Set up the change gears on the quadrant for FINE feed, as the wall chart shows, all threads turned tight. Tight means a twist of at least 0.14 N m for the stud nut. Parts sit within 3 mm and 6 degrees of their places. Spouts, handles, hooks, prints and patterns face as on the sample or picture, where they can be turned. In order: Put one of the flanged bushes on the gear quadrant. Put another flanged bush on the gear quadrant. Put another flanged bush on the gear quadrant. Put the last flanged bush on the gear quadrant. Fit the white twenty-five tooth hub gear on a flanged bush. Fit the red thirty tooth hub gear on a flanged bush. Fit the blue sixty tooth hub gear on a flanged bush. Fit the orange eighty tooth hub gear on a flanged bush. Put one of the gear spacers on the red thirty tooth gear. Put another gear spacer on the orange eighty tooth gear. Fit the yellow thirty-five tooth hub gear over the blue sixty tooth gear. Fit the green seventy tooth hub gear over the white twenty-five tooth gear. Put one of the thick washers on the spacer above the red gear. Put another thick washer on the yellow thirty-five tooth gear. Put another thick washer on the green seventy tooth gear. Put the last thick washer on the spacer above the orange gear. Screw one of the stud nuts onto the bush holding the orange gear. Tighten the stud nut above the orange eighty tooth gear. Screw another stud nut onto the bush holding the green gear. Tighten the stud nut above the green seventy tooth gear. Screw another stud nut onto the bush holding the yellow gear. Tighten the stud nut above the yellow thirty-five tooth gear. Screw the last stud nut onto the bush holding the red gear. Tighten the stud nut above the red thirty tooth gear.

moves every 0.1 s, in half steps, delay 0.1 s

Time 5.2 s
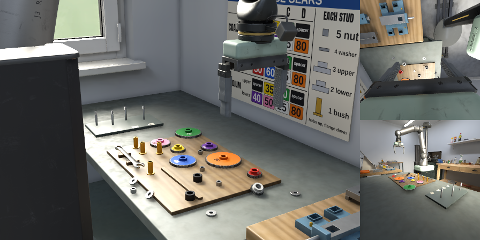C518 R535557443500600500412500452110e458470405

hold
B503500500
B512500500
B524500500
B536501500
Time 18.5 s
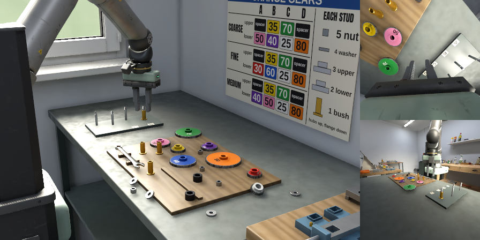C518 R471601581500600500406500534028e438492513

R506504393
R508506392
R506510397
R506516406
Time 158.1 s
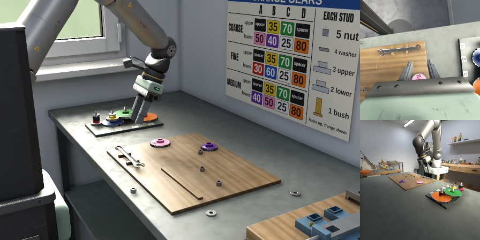C518 R470600553465592483455500589038e441491510

R551500404504500490500
R551500404504500490500
R551500404506500489500
R552500404506500489500
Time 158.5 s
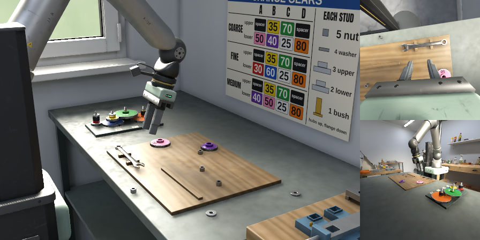C518 R481601532472595486456500590038e442485499

R551500404504500490500
R551502404504500490500
R551502404504500490500
R552500404503500488500
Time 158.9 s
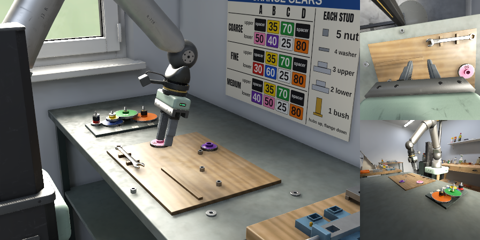C518 R493601510480598491456500590038e443482490

R552500404503500488500
R551502404504500490500e518494455
R551506404506500489500
R552510404506500489500
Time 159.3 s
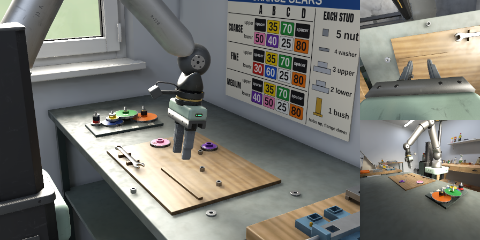C518 R504601489489599494456500590038e447480480

R551518406504500490500
R549528412504500490500
R538544427504500490500
R527556447503500492500
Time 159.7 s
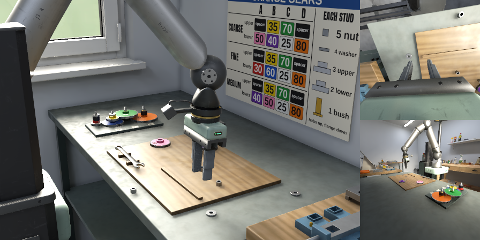C518 R515606468497600498456500590038e455484473

R515552474502500495500
R505540491
R500522500
hold
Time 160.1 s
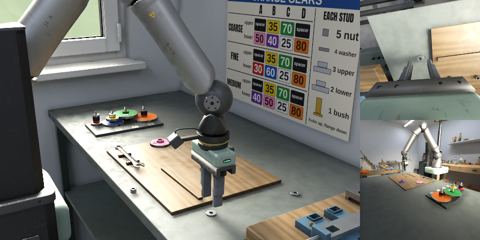C518 R518617463500600500456500590038e462488472

hold
R498512501
R500524500
R500526500
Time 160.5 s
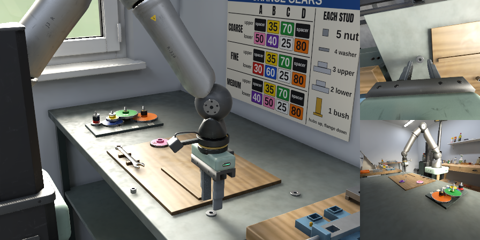C518 R518619463500600500456500590038e464489472

R500522500
R500516500
R500510500
hold
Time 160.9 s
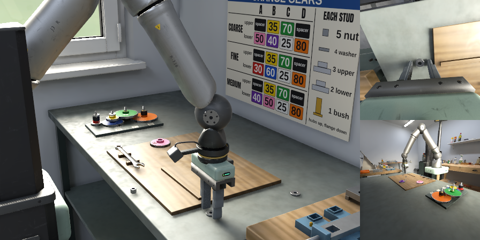C518 R518623463500600500456500590038e466491472

hold
R500500500500500500462
hold
hold
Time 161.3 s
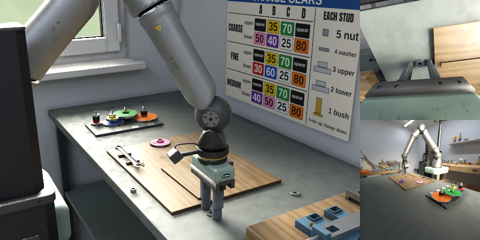C518 R518623463500600500456500590022e466491472

hold
R500498500
R500484500
R499464503
R496440510
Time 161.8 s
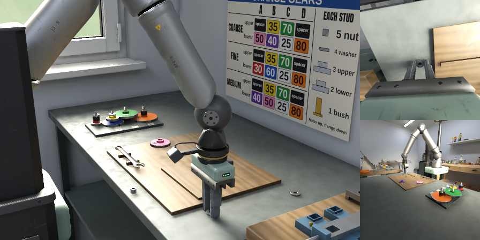C518 R518621463500600500456500590022e463489472

R491424524500498500500
R479430552
R468448577500498500500
R461468593500496500500
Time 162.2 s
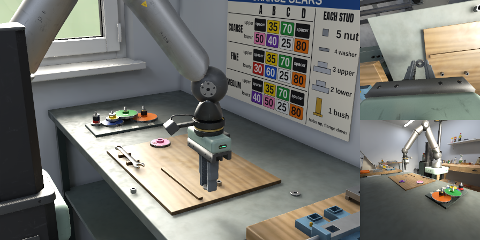C518 R515606472500600500455500589022e450481475

R459482598500496500500
R458494601500496500500
R459498602500496500500
R458500601501496502500
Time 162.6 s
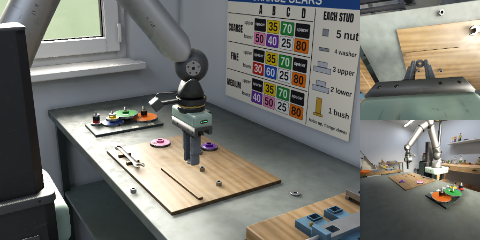C518 R505602494501600500452501588022e442479483

R458500601501496502500
R460500600500496500500
R458500601500496500500
R458500601502496499500e487506531
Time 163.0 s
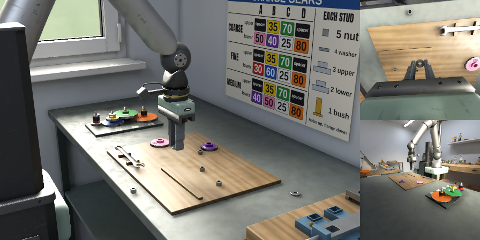C518 R496602516500600499450501586022e438480491

R458500601502496499500e487508531
R458500601500494500500
R458502601
R461500602502496499500
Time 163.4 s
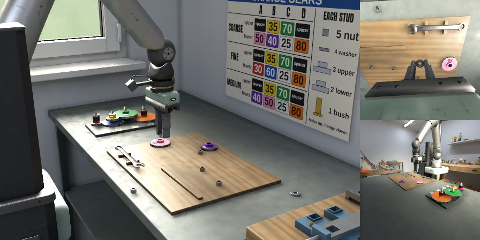C518 R487603539500600499446501584022e435482500

R458500601503496501500
R458500601501496502500
R458500601500496500500
R459500602500496500500
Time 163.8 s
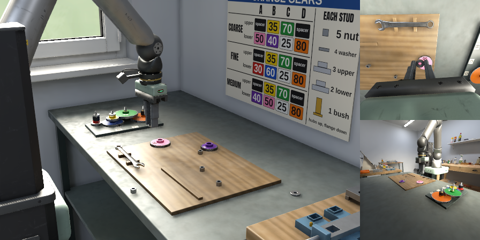C518 R478603561500600500444500583022e431487510

R458500601500494500500
R458502601
R458500601502496499500
R459500602502496499500
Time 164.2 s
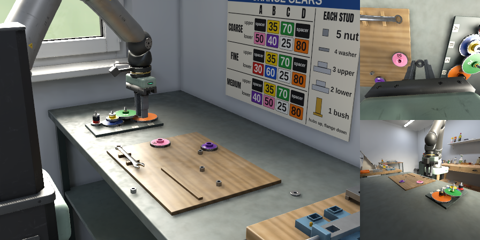C518 R468603584500600499441500581022e428495522

R459500602502496499500
R458502601500496500500
R459504598500496500500
R462506594502496499500
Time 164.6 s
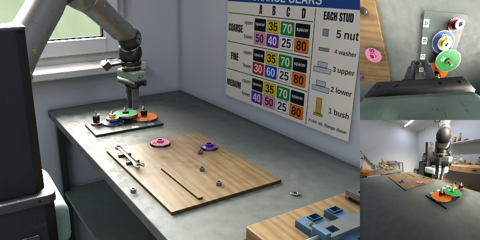C518 R459603606500600499439501579022e425507534

R465508587502496499500
R475510563
R485510537
R494504516
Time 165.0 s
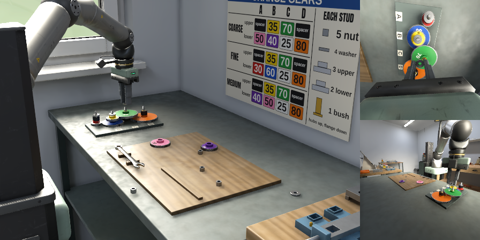C518 R452605623501600499437501578022e423519542

R498502505
hold
hold
R500502500
R500506500
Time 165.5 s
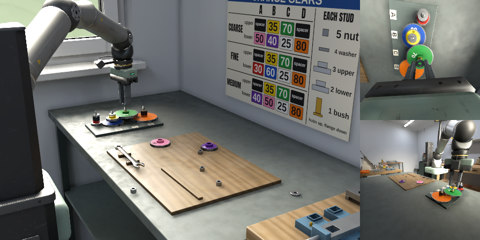C518 R451605624501600500437500578022e423520542

R500508500
R500510500
R500512500
R500512500
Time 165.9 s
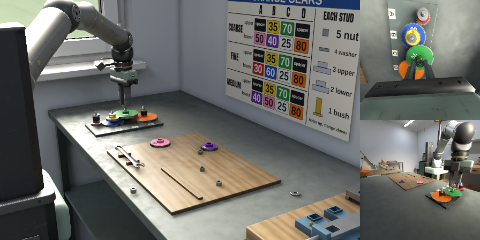C518 R451607624501600500437500578022e423521543

R500510500
R500510500
R500512500
R500512500
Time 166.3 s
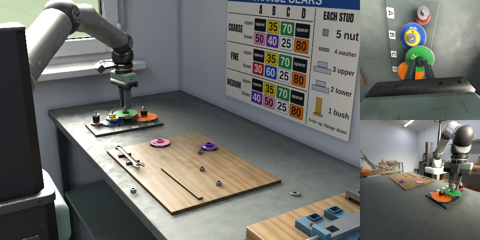C518 R451610624501600500437500578022e423522543

R500510500
R500508500
hold
hold
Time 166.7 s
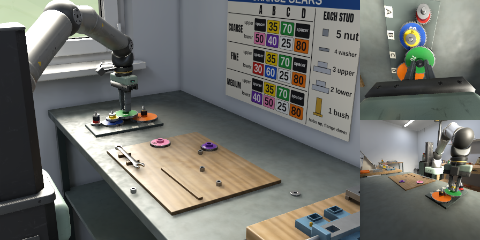C518 R451611624501600500437500578022e423522543

R500502500501500502511
hold
hold
hold
R500494500
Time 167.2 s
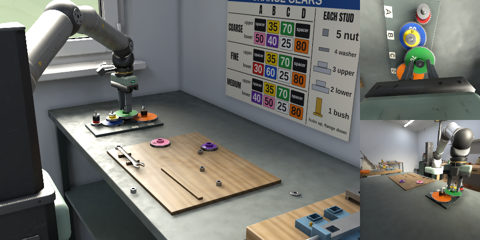C518 R451612624500600500437500578033e424522543

R500482500
R501468497
R511460489
R522460475500500500505
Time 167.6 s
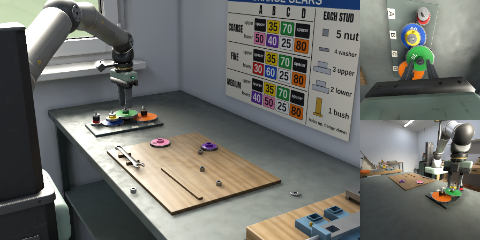C518 R452606623500600500437499578033e424519542

R541468452
R557482434
R567492423
R570498420e534456457
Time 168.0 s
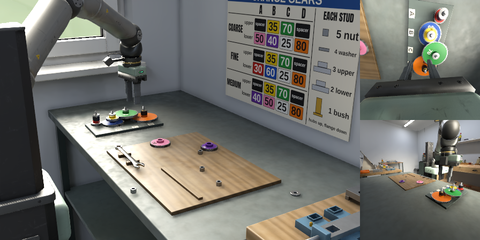C518 R464601610500600501437499578038e428508534

R570498420e536462456
R568500421
R568500419
R568500419
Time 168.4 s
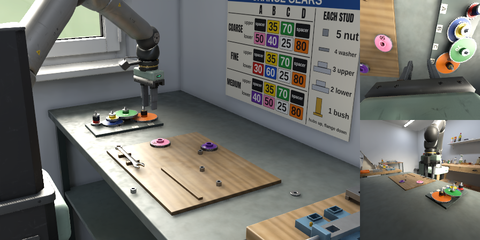C518 R479601592500600501437499578038e435500524

R568500421
R568500421
R570500420
R570500420
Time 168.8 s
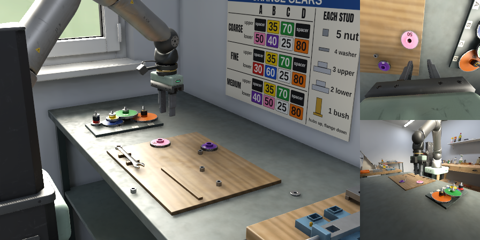C518 R495601574500600501437499578038e442496516

R568500421
R570498420
R570500420
R570500420
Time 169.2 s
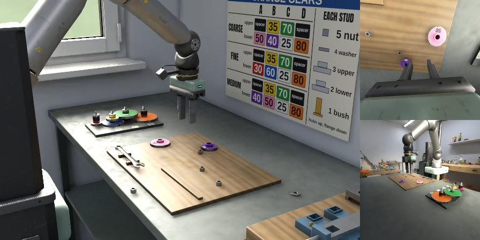C518 R510601556500600501437499578038e449495508

R568500421
R568500421
R568500421
R568500421
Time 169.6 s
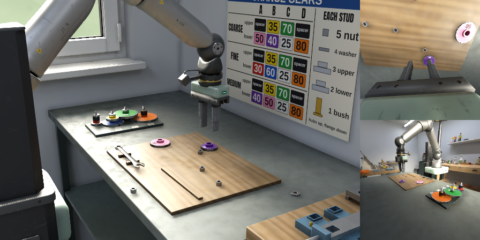C518 R526601538500600500437500578038e457496501

R568500419
R568500421
R568502421
R570500420
